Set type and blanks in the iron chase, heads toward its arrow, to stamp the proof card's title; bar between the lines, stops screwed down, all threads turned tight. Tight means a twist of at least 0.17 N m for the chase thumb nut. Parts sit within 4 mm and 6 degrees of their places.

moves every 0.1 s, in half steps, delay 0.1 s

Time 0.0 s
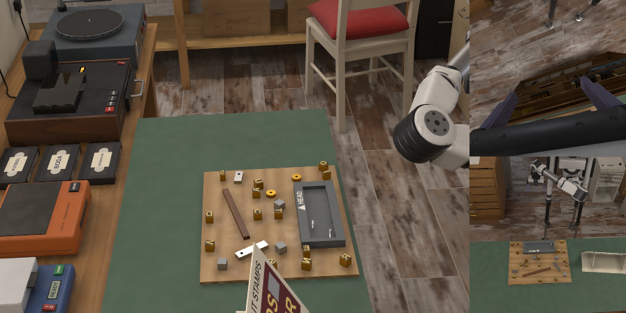C533 R633724616500600500489500401110e580683544

hold
B500499501
B502496503
B504491505
B506485508
B507481511
B509477514
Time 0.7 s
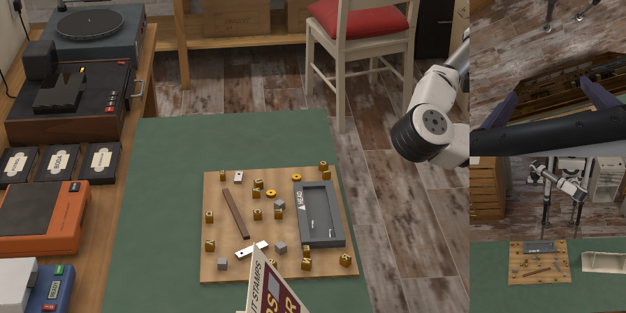C533 R630724619500600500491500400110e578683546

B511473516
B513469518
B515465520
B516462522
B517460523
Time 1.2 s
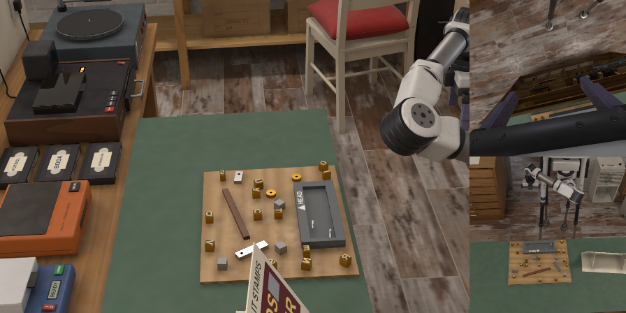C533 R619724630500600500498500400110e573683554

B517458524
B518457525
B519455527
B520454527
B520454527
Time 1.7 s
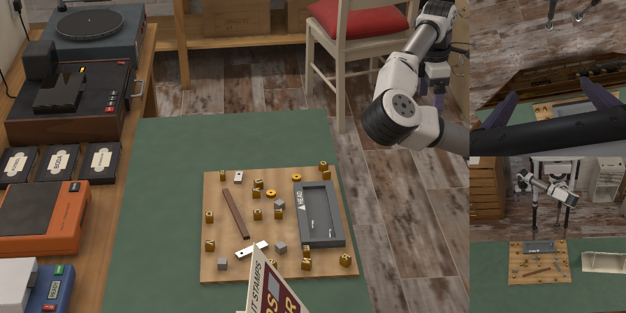C533 R605724643500600500506500400110e565683563

B519455527
B519456526
B518457525
B517458524
B516460523
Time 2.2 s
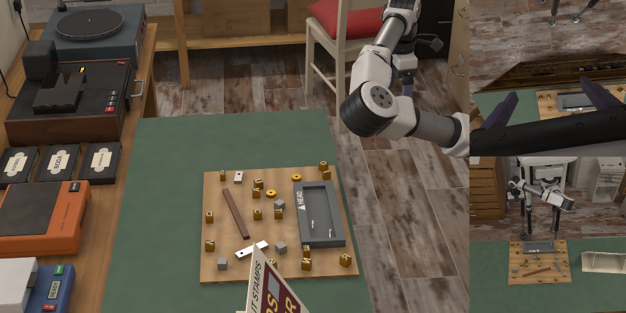C533 R588724655500600500515500401110e556683572

B515463522
B514467520
B513471518
B511474515
B509478513
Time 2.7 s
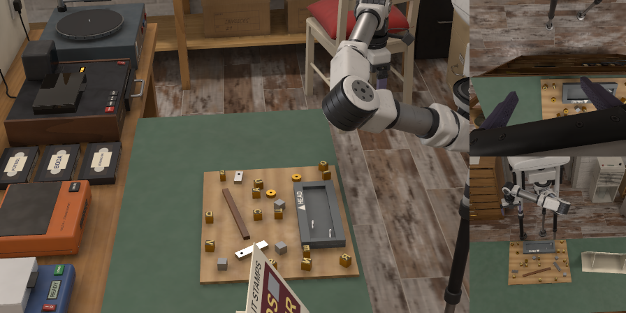C533 R575724663500600500522500403110e548683578

B507482510
B505487507
B503492505
hold
hold
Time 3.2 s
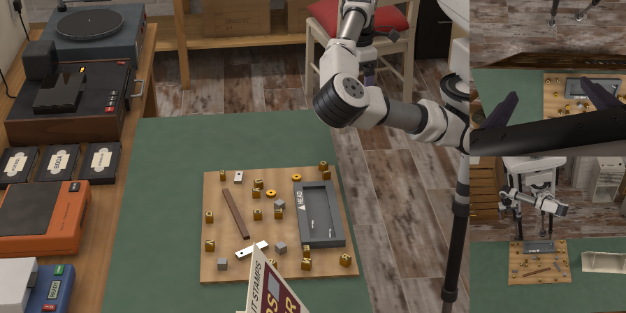C533 R569724666500600500525500403110e546683580

hold
hold
hold
R510494506502500494500
R522488514506500488500
R536480522510502482500
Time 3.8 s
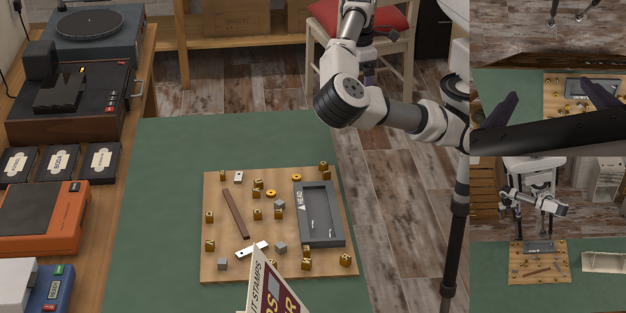C533 R571723667502600501525500403110e545683580

R546474525512502476500
R558466525512502468500
R564458521512504464500
R562454515510506462500
R560452507508506460500
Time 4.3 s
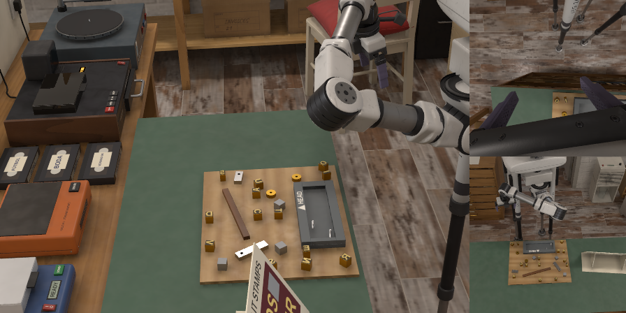C533 R586713673530595511523504403110e542688584

R554452499504508460500
R548450493502510460500
R542450484500512460500
R536450478498514460500
R528450472496516462500
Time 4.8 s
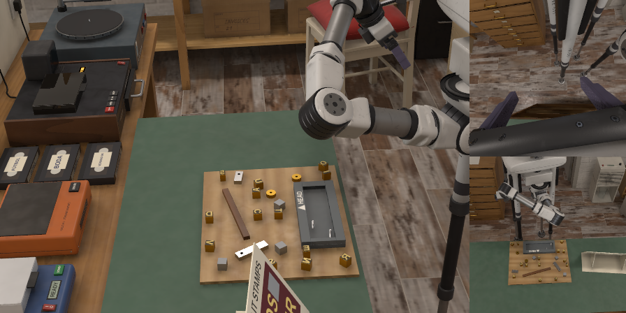C533 R597702671559580509516499401110e538697588

R522450466494516464500
R514452460492518466500e492528504
R507454454492522466500
R497456450492524468500
R489458444492526468500
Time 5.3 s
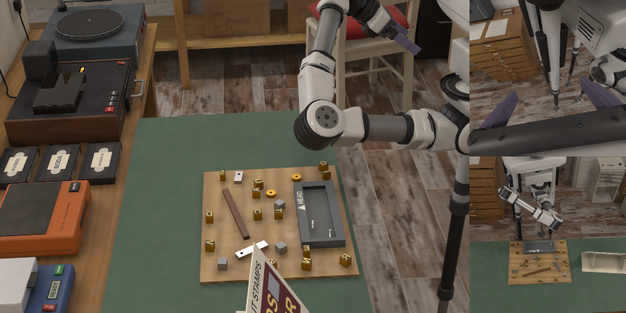C533 R601689661581559493498491400110e535705590

R479462440492528470500
R471466434494530474500
R463470430494532478500e496534502
R457476428496534480500e498528500
R455484433498532484500
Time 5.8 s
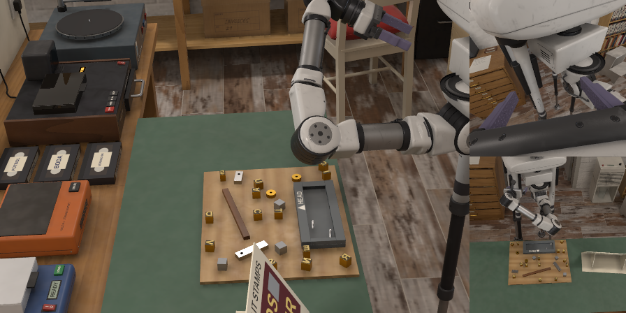C533 R594680644587537469471488405110e534715590

R457492442500528488500e496540512
R459494446502526490500e489588564
R459498446504526494500e494646644
R453506445506524494500e514652690
R449512447506524494500e536620686
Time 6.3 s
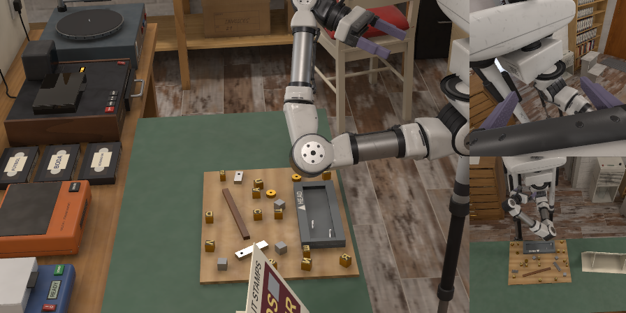C533 R583678629581531449448494415110e534740614

R445516441510526496500e550582673
R437520433514530498500e554544653
R431528429518532500500e551520627
R429536429522534502500e543500600
R429544433524532504500e537488582
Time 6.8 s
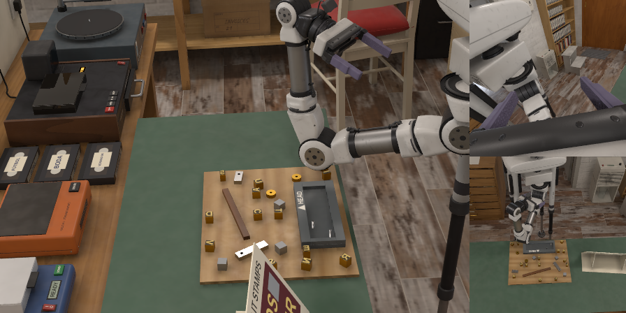C533 R567683613567536435429505429110e545751648

R431548439526530506500e529476566
R433550445530528508500e523472556
R437554453532526510500e519466548
R440556461532524512500e516464540
R442556467532522512500e516462538
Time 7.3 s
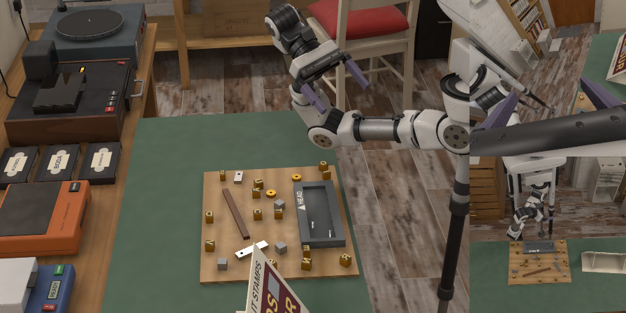C533 R549696599549556433414516451110e551744662

R444556475534522512500e518452542
R446556483534520514500e523442548
R448556491534518514500e525436546
R450556497534518514500e528426544
R450554503536516516500e530420542
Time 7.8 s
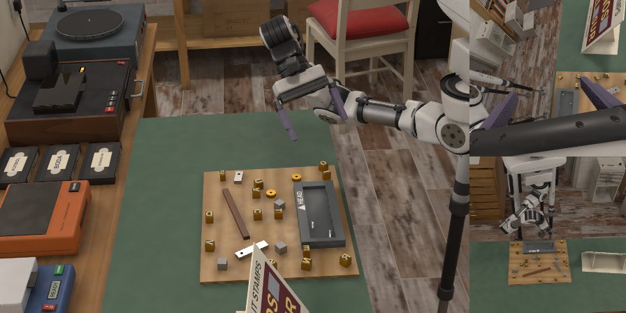C533 R534712594529580448405518474110e556730672

R452552509536514516500e528414534
R454546515536514516500e530406526
R456544524536514516500e530406520
R458544530536512516500e530408512
R458536534536512516500e532396504
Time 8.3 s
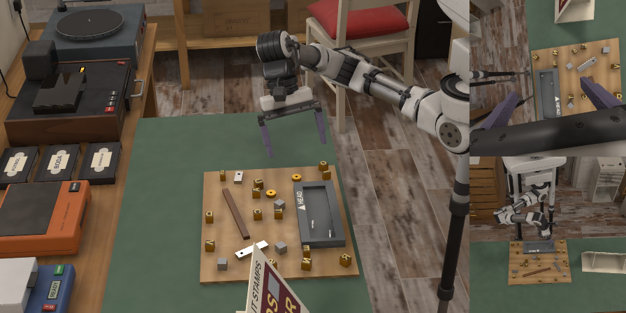C533 R523723598514595471401512489110e563707678

R462532536534510516500e528412498
R466524536530508514500e514442492
R474518530524506512500
R480512522518506508500
R488506514512504506500
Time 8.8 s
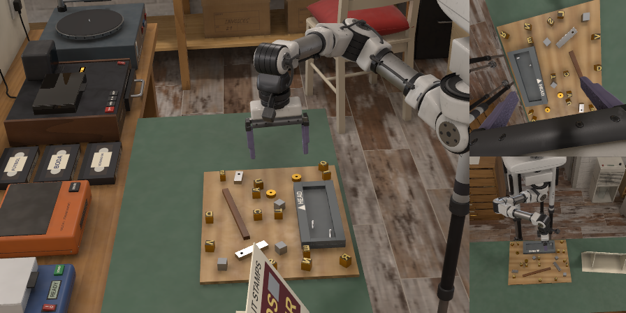C533 R514730607502600496400502498110e567693677

R494502506
hold
hold
hold
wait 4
R502520506500490500460
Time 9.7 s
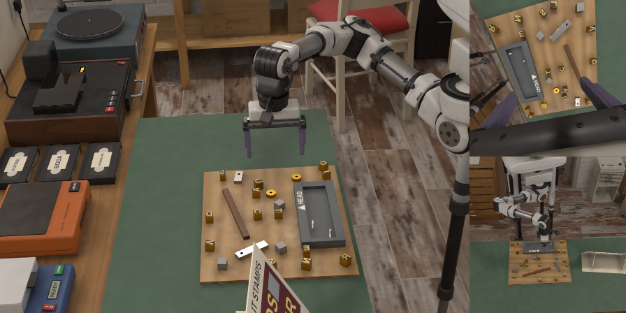C533 R513731608500600500400500500110e567692677

R504544516500478500460
R506576530500464500460
R506598540500452500460
R506612544500446500460
R508614544500444500460
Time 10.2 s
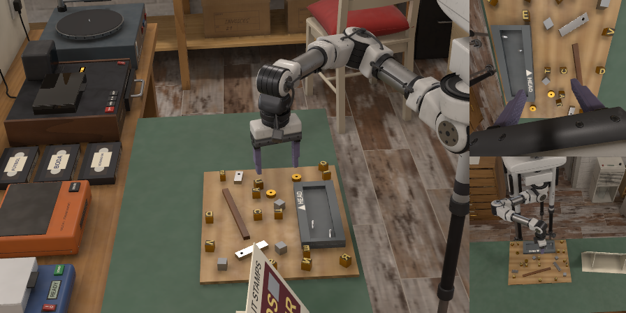C533 R514750616500600500406500467065e571706684

R508610542500446500467
R508600538500450500500
R504572528500464500500
R502544518500478500500
R502522508500490500500
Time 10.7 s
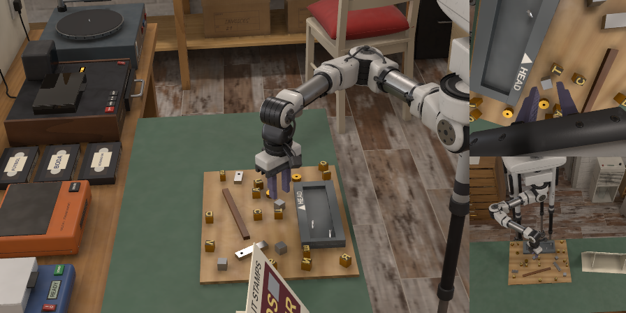C533 R516772624500600500424500435032e577719689

R500510504
R500504500
R500504500
hold
R500500500
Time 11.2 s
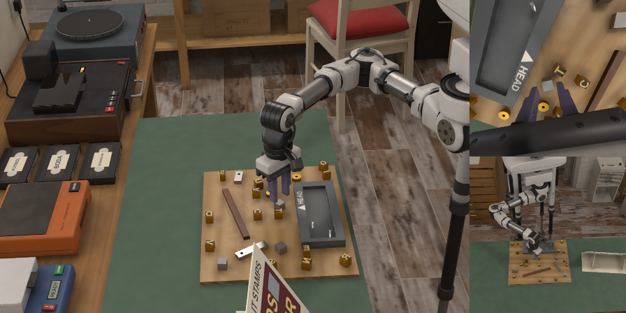C533 R516774624500600500425500434032e577720689

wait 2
R500510500500498500500
R500522500500496500500
R500528500
R500524500
R500516502
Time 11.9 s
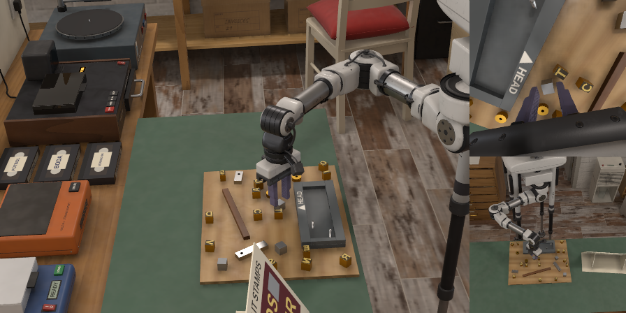C533 R516778624500600500426500433032e577722689

R500510502
hold
hold
R500500500500500500468
hold
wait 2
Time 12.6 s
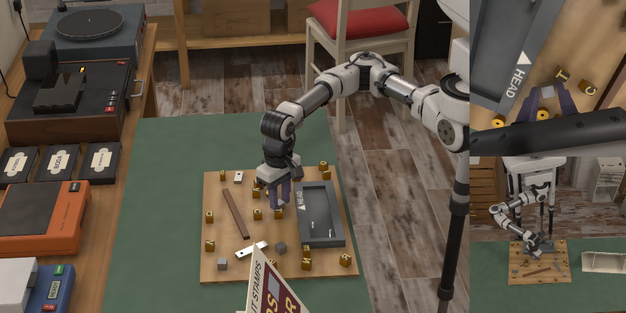C533 R516780624500600500426500433032e577723689

hold
hold
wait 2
R500488500
R500474500
R500458500
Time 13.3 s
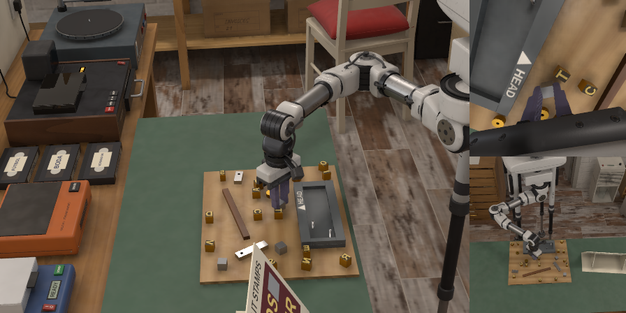C533 R516778624500600500426500433020e577722689

R502450500500502500500
R510452506500512500500
R524462516500528500500
R546476531500550500500
R562486541500570500500
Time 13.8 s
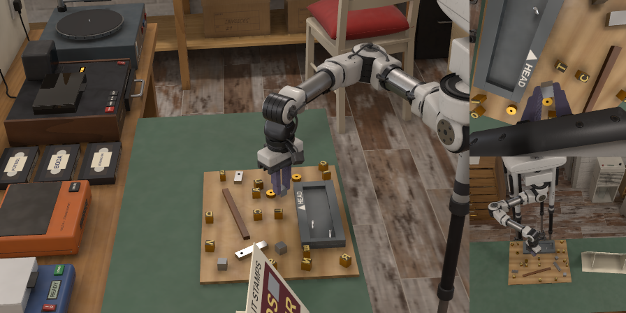C533 R519768626500600500418500443020e583716692

R568498543500576500500
R562506539500570498500e572504527
R544510528500550498500
R526508516500530498500
R512508506502514500500
